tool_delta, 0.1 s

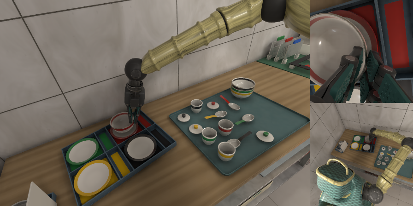R -151 477 549, -23 97 -4, 96 24 11, 9. Base. Camera 559, -6 59 80, 99 11 0

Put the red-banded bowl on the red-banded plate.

R500501503500500500491 B500500500
